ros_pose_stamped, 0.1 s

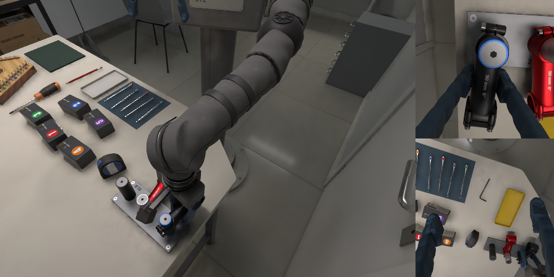R 319 -117 354, 0 0 -100, 0 100 0, 124. L 701 22 52, 5 -4 -100, -55 -83 0, 26. Camera 892 115 586, -63 -11 -77, -18 98 1
right_pose: {position: {x: 0.3194, y: -0.1166, z: 0.3538}, orientation: {x: -0.001, y: -1.000, z: -0.001, w: 0.000}}
right_gripper: {position: 0.1240}
left_pose: {position: {x: 0.7014, y: 0.0220, z: 0.0524}, orientation: {x: 0.957, y: -0.287, z: 0.029, w: 0.010}}
left_gripper: {position: 0.0263}

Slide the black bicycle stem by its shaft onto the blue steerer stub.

right_pose: {position: {x: 0.3195, y: -0.1168, z: 0.3538}, orientation: {x: -0.001, y: -1.000, z: -0.001, w: 0.000}}
left_pose: {position: {x: 0.7010, y: 0.0211, z: 0.0453}, orientation: {x: 0.957, y: -0.288, z: 0.028, w: 0.010}}
left_gripper: {position: 0.0170}
